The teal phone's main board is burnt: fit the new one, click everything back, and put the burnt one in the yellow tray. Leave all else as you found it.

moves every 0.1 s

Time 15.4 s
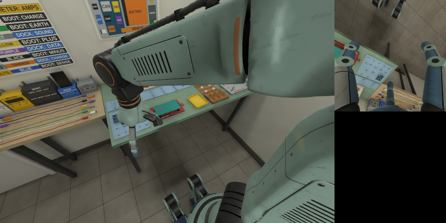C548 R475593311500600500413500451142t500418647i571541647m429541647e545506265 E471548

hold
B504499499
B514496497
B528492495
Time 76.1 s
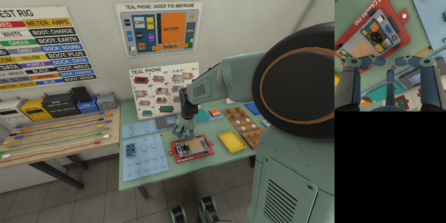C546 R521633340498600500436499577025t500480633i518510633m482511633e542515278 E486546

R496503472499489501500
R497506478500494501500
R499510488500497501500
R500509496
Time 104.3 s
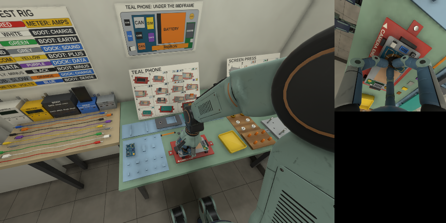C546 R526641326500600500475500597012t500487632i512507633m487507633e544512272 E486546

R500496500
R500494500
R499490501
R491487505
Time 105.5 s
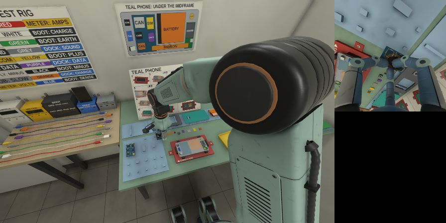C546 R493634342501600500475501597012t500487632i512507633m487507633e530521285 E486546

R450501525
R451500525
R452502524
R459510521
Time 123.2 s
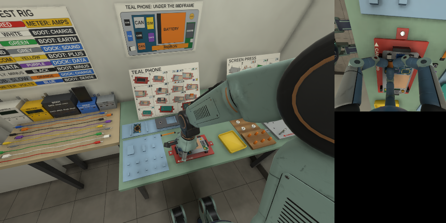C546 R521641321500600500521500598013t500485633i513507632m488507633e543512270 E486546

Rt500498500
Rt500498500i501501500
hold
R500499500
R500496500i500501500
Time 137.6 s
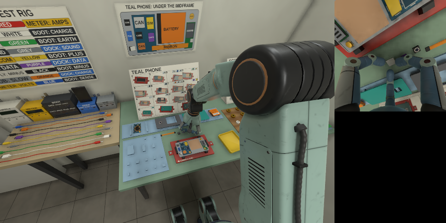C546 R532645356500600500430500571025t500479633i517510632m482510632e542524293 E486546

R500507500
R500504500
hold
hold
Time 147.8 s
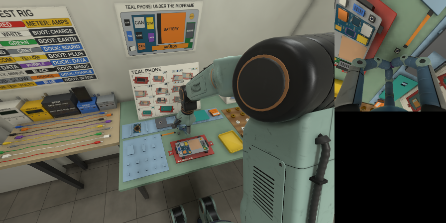C546 R524636350500600500473500596008t500491630i513504632m487504632e541519285 E486546

R505493455m513500493
R505499455499502500500t500502498i490498494m510498494
R504504462
R503507471
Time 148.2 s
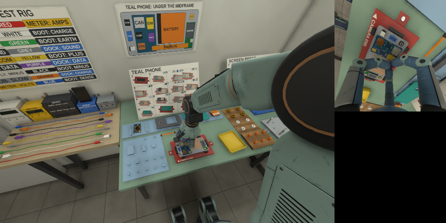C546 R526635331500600501475499597008t500492630i513504632m487504632e544512272 E486546

R502510483
R500512493
R500510499t500501499
R500507500
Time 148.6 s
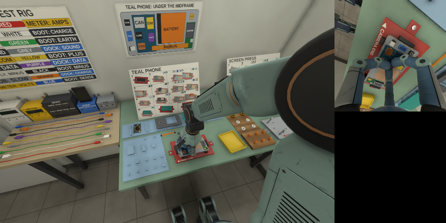C546 R526640326500600500475500597008t500492630i513504632m487504632e544512272 E486546

hold
hold
hold
R501500498t500501500
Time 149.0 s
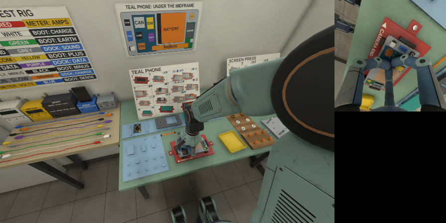C546 R526641326500600500475500597008t500492629i513504632m487504632e544513272 E486546

R502499496
R502500496m511498493
Rt500502499m510498494
Rt500501499
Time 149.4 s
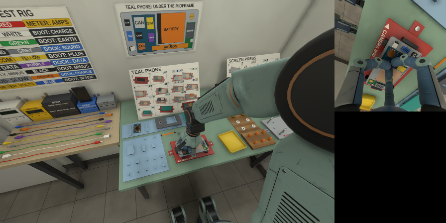C546 R527641325500600500475500597007t500493629i513503632m487504632e544512271 E486546

hold
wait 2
Rt500499501i491498495m509498495
Rt500496502i495501497m505500497
Rt500492504i500503500m501503500
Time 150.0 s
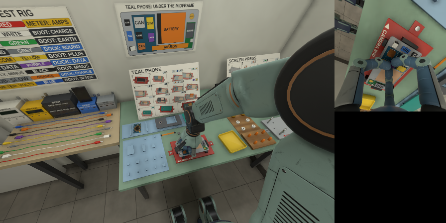C546 R527641325500600500475500597007t500493629i513503632m487504632e544512271 E486546

Rt500492503i501504500m499504500
Rt500494502i501504501m499504500
Ri500504501m499503500
R500499500i500502500
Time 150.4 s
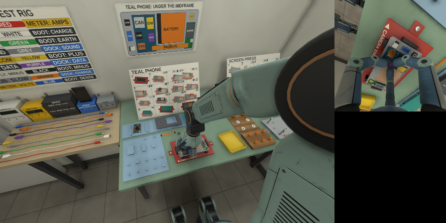C546 R527641325500600500475500597016t500484632i514508633m486508632e544512271 E486546

R500496500
R500495500i500499500m500499500
Rm500499500
hold
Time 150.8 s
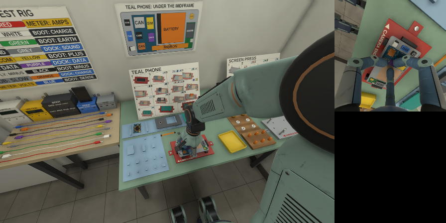C546 R527639325500600500475500597016t500484632i514508633m486508632e544512270 E486546

hold
R499500503t500505500i496498500m504498500
R498500505
Ri496498500m504498500
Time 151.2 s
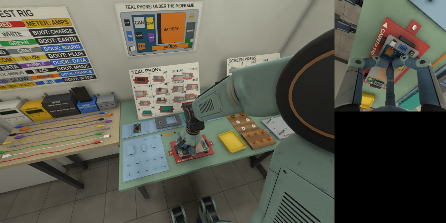C546 R526639326500600500475500597009t500488632i511506633m489506633e544512271 E486546

Rt500504500i495497500m504498500
Rt500504500m504497500
R500501500t500504500i495497500m504497500
R500502500t500505500i495497500m504497500
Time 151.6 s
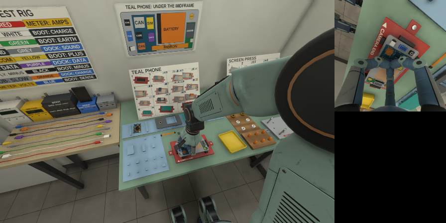C546 R526640326500600500475500597000t500492633i507504633m493504633e544512271 E486546

R500504500t500501500i498499499m502499499
R500506500t500503498i496498497m504498497
R500509500t500503498i496497497m505498497
R500512500t500505497i493496495m507496495
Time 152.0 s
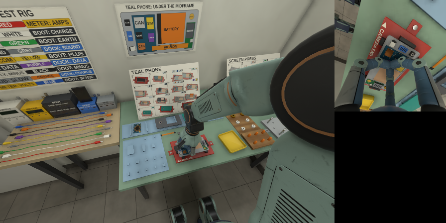C546 R526641327500600500475500597000t500493632i507504633m493504632e543513273 E486546

R500514500t500507496i491495494m509495494
R500514500t500507497
R501512499t500506498m509496496
R501506499
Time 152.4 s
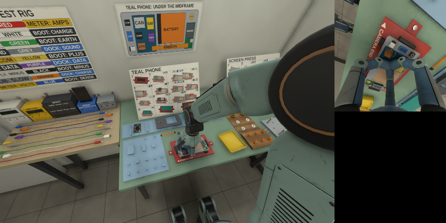C546 R526641327499600500475499597000t500494630i506503631m494503630e543513273 E486546

R501500500
R501499500
hold
hold
R500495500
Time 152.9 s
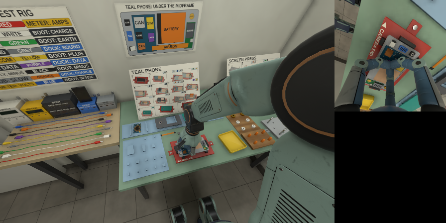C546 R526641326500600500475500597000t500494632i506503633m494503632e544513272 E486546

R500489501t500502498i495497496m504498497
R497485508500504500500t500495499i503502498m497502499
R494485516500509500500t500490500i508505499m492505500
R492490522500513499500i508505500m492505501
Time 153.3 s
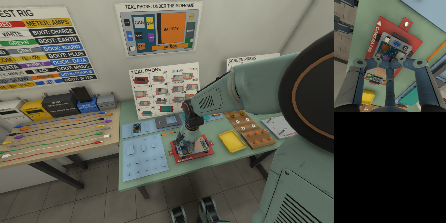C546 R525635330500600500482500598004t500489632i508505631m492505631e544512271 E486546

R491497525500516499500
R490500527500517500500
R489500527500516500500
R490501527501516500500
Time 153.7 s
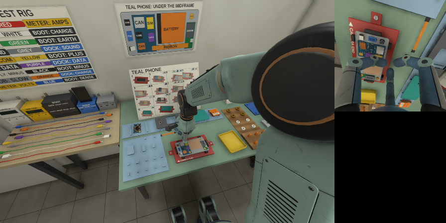C546 R521634341500600499507501600017t500484632i514508632m486508633e541516279 E486546

R490504526501516500500
R491511523500513500500
R493517518500509500500
R496517510
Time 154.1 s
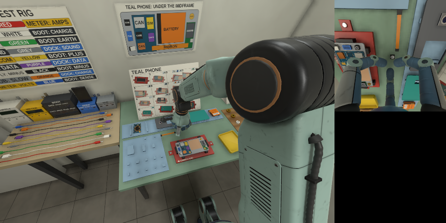C546 R517638351501600499526501596017t500484632i514508632m486508633e538521288 E486546

R499513503
R500507500
R500503500
hold
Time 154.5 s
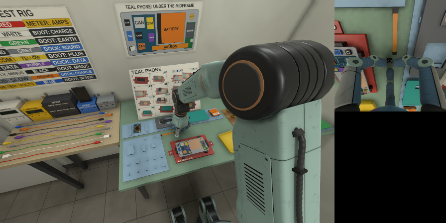C546 R516642352500600500527500596017t500484632i514508632m486508633e537523290 E486546

hold
hold
R500504499501498501500
R500509499501496501500
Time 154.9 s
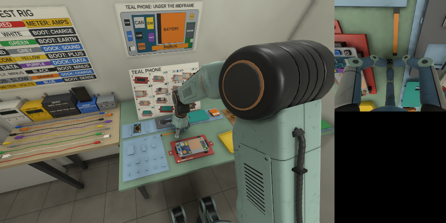C546 R516643352500600500525500597017t500484632i514508632m486508633e537523290 E486546

R500509499500497500500
R500507500
hold
R500501500
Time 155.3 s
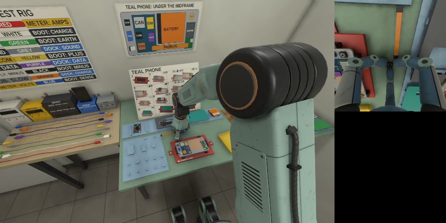C546 R516646352500600500523500597017t500484632i514508632m486508633e537524292 E486546

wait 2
Rt500505500i496497500m505497500
hold
Rt500505500
Rt500504500i496498500m505497500
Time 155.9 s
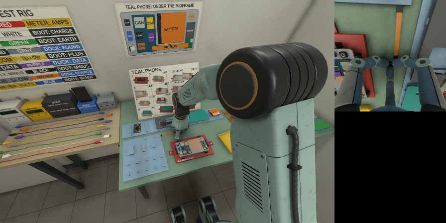C546 R516646352500600500523500597010t500487633i512507633m489506633e537524292 E486546

Rt500502498i496498497m504498497
Rt500504496i493496494m507496494
Rt500506494i490495491m510494491
Ri490495492
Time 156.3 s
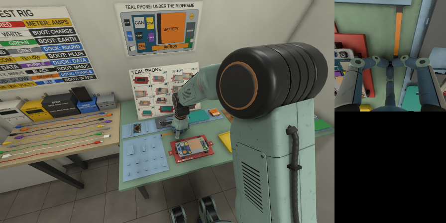C546 R516646352500600500523500597010t500487633i512506633m489506633e537524292 E486546

Ri490495493m509495493
Rt500507496
hold
hold
R500494500
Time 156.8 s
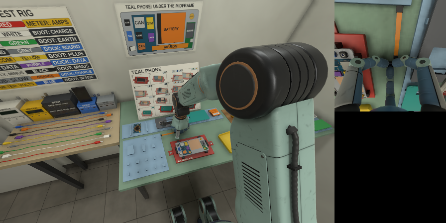C546 R516646352500600500523500597010t500487633i512506633m489506633e537524292 E486546

R500486499
R501477491
R502473481500501500500
R504480466500502500500
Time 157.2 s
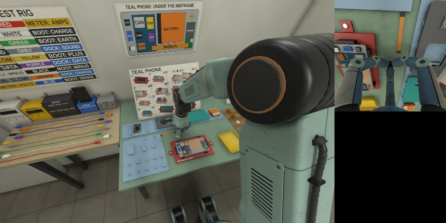C546 R517637348500600500524500597010t500487633i512506633m489506633e539519284 E486546

R505490455499502500500
R505498454499502499500
R505503460
R503509474499501500500
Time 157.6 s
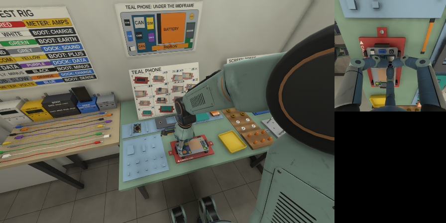C546 R519635329500600501526499597010t500487633i512506633m489506633e543512271 E486546

R501514488
R500513497
R500508500
R500503500
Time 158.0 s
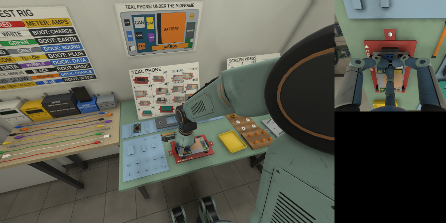C546 R519640326500600500527500596010t500487633i512506633m489506633e542513273 E486546

R500501500
hold
hold
Rt500503498i495498497m505497497
Rt500500499i499500500m501500500
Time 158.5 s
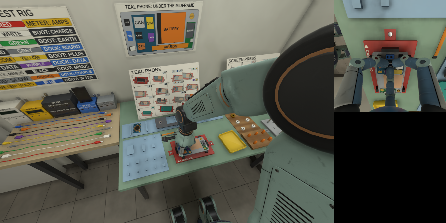C546 R519640326500600500527500596010t500487633i512506633m489506633e542513273 E486546

Rt500498500i502501500m498501500
Rt500497500i503502500m497502500
hold
Ri501501500
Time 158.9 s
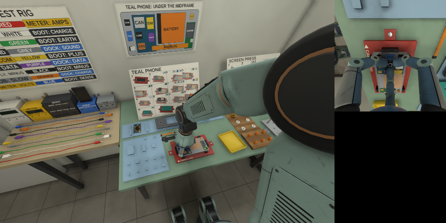C546 R519640326500600500527500596015t500484633i514508633m487508633e542513273 E486546

R500499500
R500496500
R500495500m500500499
hold
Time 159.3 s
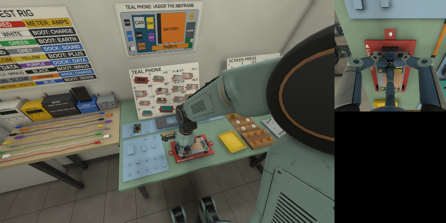C546 R519639326500600500527500596016t500484633i514508633m486508633e542513272 E486546

hold
hold
Rt500505500i495498500m504498500
hold
R501500500t500505500i495497500m504498500
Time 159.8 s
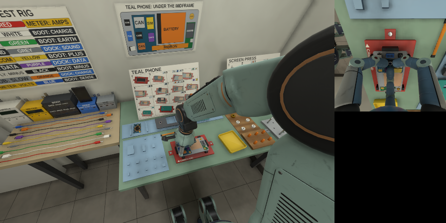C546 R519639326500600500527500596010t500487633i511507633m488507633e542513272 E486546

Rt500505500i495497500m504497500
Rt500505500i495497500m504497500
Rt500505500i495497500m504497500
Rt500505500m505498500
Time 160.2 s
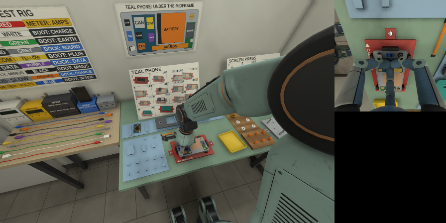C546 R520639326500600500527500596000t500493633i507504634m492504633e542513272 E486546

Rt500502499i497498498m502499499
Rt500504497i495497496m504498497
Rt500504497m505497496
hold
R500501500
R500502500
R500503500
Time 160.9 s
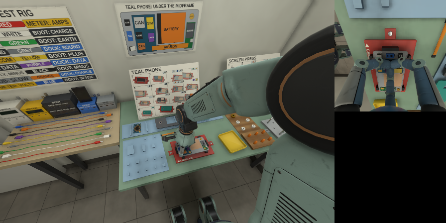C546 R520639326500600500527500596000t500493633i506504634m493504633e542513272 E486546

R500504500
R500507500
R500510500i494496496
R500513500t500506496i491494494m508495494
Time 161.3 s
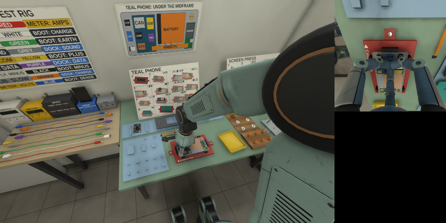C546 R519641327500600500527500596000t500493632i506504633m493504632e542513274 E486546

R500515500t500507496i491494494m509494494
Rm509495496
R501509499t500506498
R501503499
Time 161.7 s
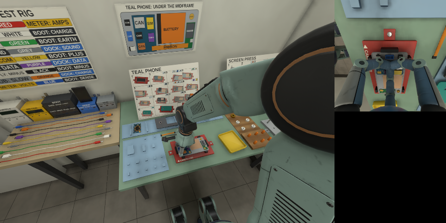C546 R519641327500600500527500596000t500494631i506504632m494503631e542513274 E486546

R500500499
R500500499
hold
hold
R500495500t500505496i493495494m507496495
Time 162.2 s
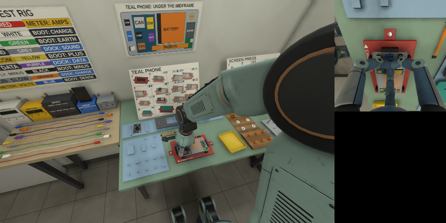C546 R519640326500600500527500596000t500494632i506504633m494503632e542513273 E486546

R499489501500499500500t500499498i499499497m501500497
R495486508500496500500t500492500i506503499m494504500
R489486515500492500500t500490500i509505499m492505500
R484492522500488500500i508504500
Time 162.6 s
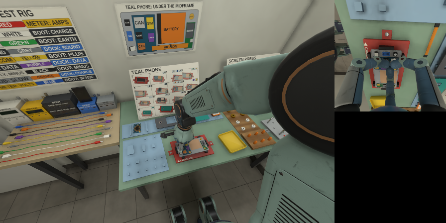C546 R517635329500600500521500598007t500488632i510506632m490506632e542513272 E486546

R482497526500485500500i505503501
R481500527500483500500
R481501527500482500500
R481502527500483500500
